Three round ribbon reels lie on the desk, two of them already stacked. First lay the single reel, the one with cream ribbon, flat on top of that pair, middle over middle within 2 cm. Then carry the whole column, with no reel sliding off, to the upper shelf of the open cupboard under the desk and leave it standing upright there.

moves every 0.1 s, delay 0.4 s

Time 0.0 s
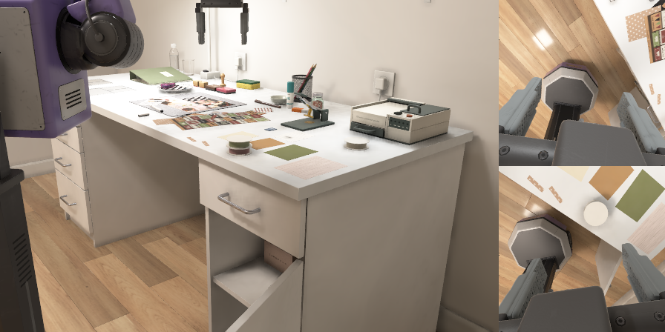C519 R484526550500600500600500491094e418451501 L390520612500600500600500491094e337477548

hold
R507505500502502499500
R519512501505505498500
R534522502508508496500
R547530503511511494500
R555535504513513492500e531500516
R558537504515514492500e536502516
R559538504515514492500e537505520
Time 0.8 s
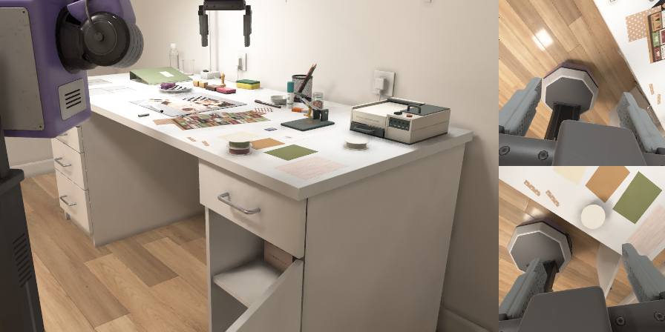C519 R489529550502600504599499486094e421450502 L390520612500600500600500491094e337477548

R560537503515514492500e541508520
R560537503515514491500e546508515
R561536503515515491500
R560536502515515491500
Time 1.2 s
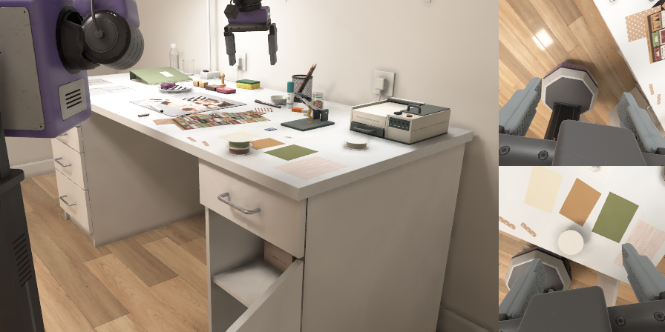C519 R507541551511598519595495471094e433451508 L390520612500600500600500491094e337477548

R560536502514515491500
R560536502514514491500
R560536503515514492500
R555533503514513493500
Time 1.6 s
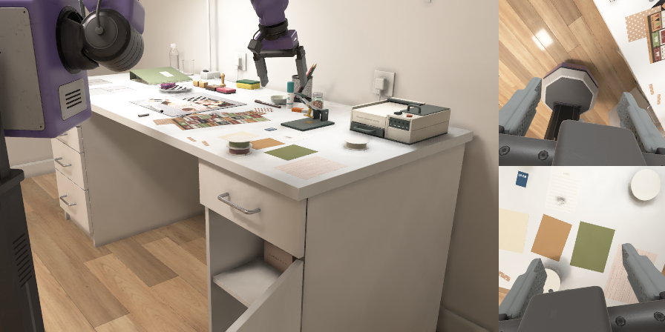C519 R525552552523593530590492456094e445453511 L390520612500600500600500491094e337477548

R547529503512511494500
R539525503509510494500
R533523504508508495500e545534466
R527520505507508495500e535532476
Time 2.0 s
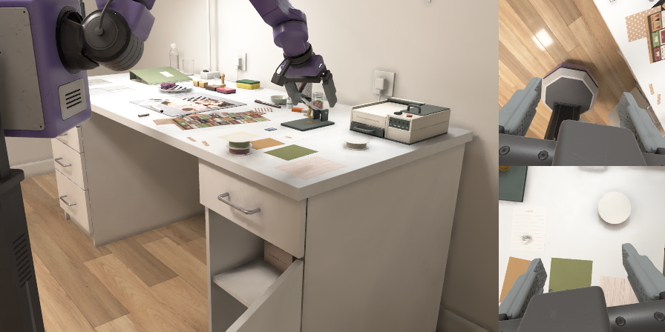C519 R547566553538583541579494440094e474460502 L390520612500600500600500491094e337477548

R523517507508507496500e527529485
R520516508508506496500e521526491
R519515508507506496500e519526493
R519516508506506496500e518527495
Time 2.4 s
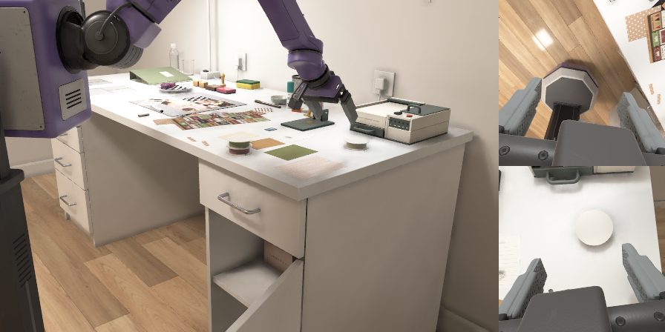C519 R559574553547577544572495431094e490471490 L390520612500600500600500491094e337477548

R518517508506506496500e517527497
R513515507505505497500e513522499
R507509504504503498500e507513499
Re503506499
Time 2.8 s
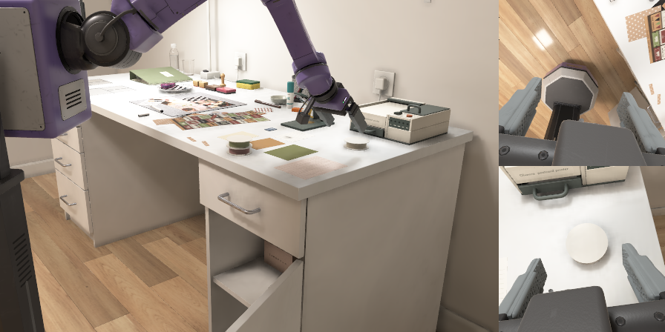C519 R566579556553571546567498426094e497480488 L390520612500600500600500491094e337477548

hold
hold
R501500500
R504504503
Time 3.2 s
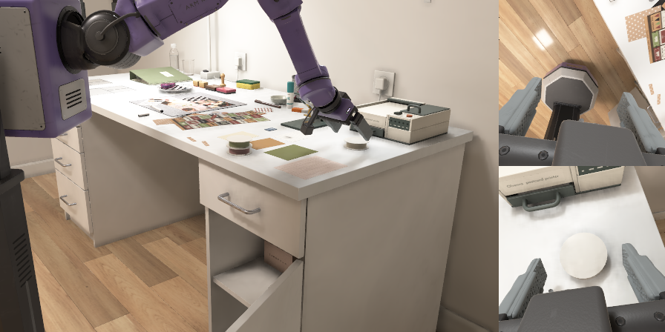C519 R570584558557567547564500423094e500486488 L390520612500600500600500491094e337477548

R507509507e503509511
R509513509
R510515509
R509514507
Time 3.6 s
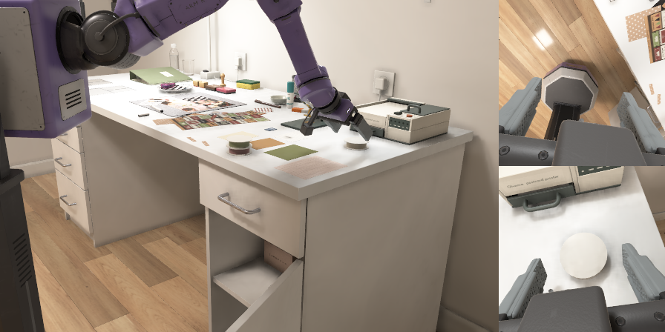C519 R570584558557567547564500423094e501486488 L390520612500600500600500491094e337477548

R506511505
R503507502
hold
hold
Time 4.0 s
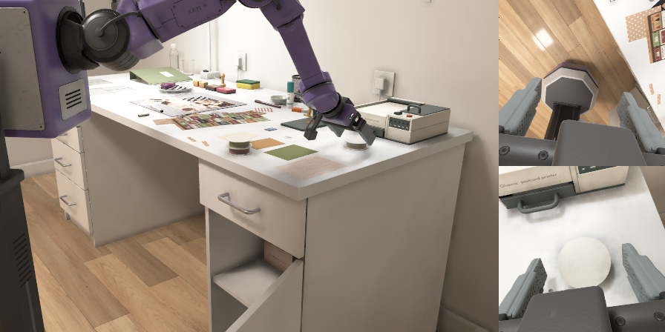C519 R573588561557567547564500423094e502491492 L390520612500600500600500491094e337477548

hold
R500499500500500500471
hold
hold
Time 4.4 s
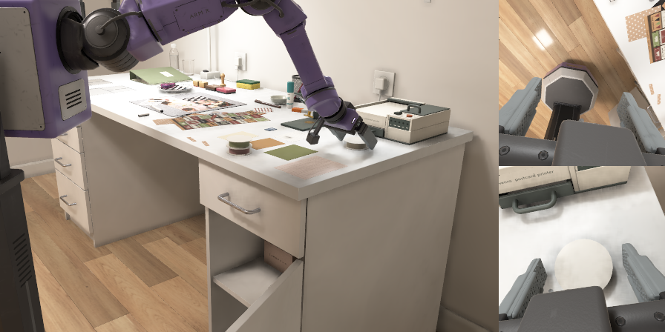C519 R574590562557567547564500423094e503493492 L390520612500600500600500491094e337477548

hold
R500499500
R500492500
R500484500
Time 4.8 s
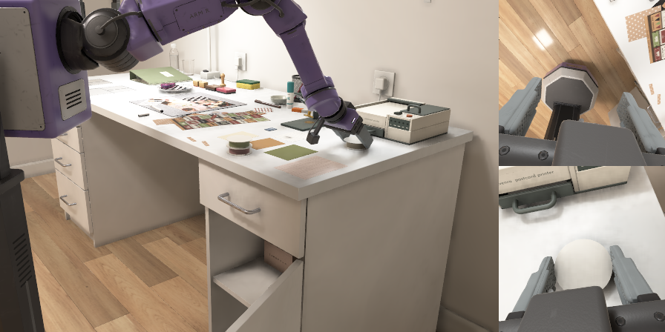C519 R574590562557567547564500423067e503493492 L390520612500600500600500491094e337477548

R499479500
R499478501
R499486500
hold
R500498500
hold
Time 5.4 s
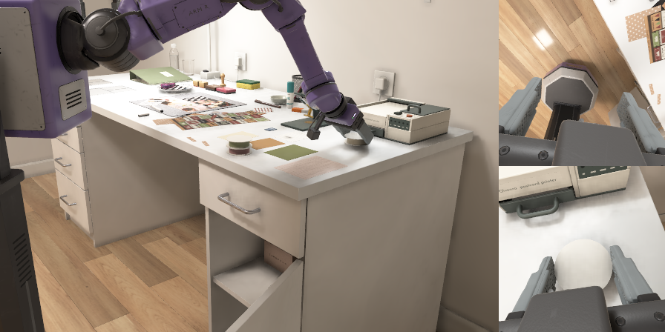C519 R574586562557567547564500423067e502490492 L390520612500600500600500491094e337477548

hold
R490497498500503500500
R480494496500506500500
R464489494500511500500
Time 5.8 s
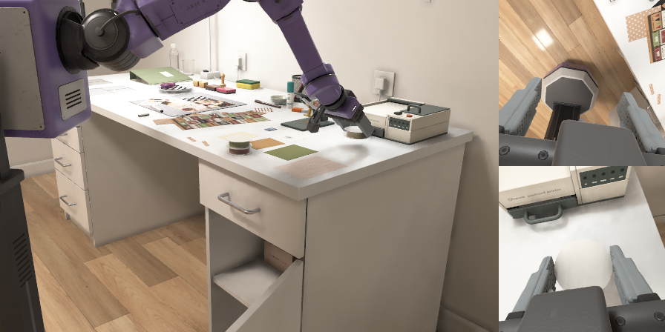C519 R574583562557567547564500423067e500487493 L390520612500600500600500491094e337477548

R453485492500514500500
R444483490500517500500e463459524
R440483489500518500500e458461526
R438486488500519500500e456466527
